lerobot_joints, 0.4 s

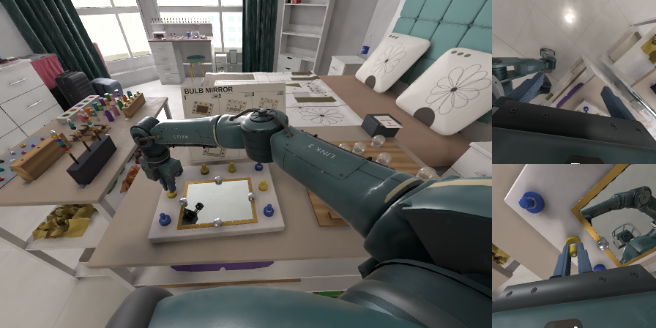R joints 83 -1 -98 47 -89 79 97, 569 11 868, 1 2 -100, -75 -66 -2, 13. L joints 135 80 -110 128 111 -104 144, 311 322 1086, 1 0 -100, 100 7 1, 110. Torso joints 392. Base. Head -26 42. Camera 105 -37 1327, 67 -33 -67, -44 -90 0
{"right_j1.pos": 83.5, "right_j2.pos": -1.2, "right_j3.pos": -98.0, "right_j4.pos": 47.1, "right_j5.pos": -89.0, "right_j6.pos": 78.6, "right_j7.pos": 97.3, "right_grip.pos": 12, "left_j1.pos": 134.9, "left_j2.pos": 79.6, "left_j3.pos": -110.4, "left_j4.pos": 127.9, "left_j5.pos": 110.9, "left_j6.pos": -103.5, "left_j7.pos": 143.6, "left_grip.pos": 100, "t1.pos": 392.2, "forward.pos": 0.0, "left.pos": 0.0, "turn_left.pos": 0.0, "pan.pos": -26.1, "tilt.pos": 42.0}

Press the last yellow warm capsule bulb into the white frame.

{"right_j1.pos": 82.3, "right_j2.pos": -1.8, "right_j3.pos": -98.4, "right_j4.pos": 45.8, "right_j5.pos": -89.5, "right_j6.pos": 77.6, "right_j7.pos": 96.6, "right_grip.pos": 0, "left_j1.pos": 134.9, "left_j2.pos": 79.5, "left_j3.pos": -110.4, "left_j4.pos": 127.9, "left_j5.pos": 110.9, "left_j6.pos": -103.5, "left_j7.pos": 143.7, "left_grip.pos": 100, "t1.pos": 392.2, "forward.pos": 0.1, "left.pos": 0.2, "turn_left.pos": 0.0, "pan.pos": -26.1, "tilt.pos": 42.0}
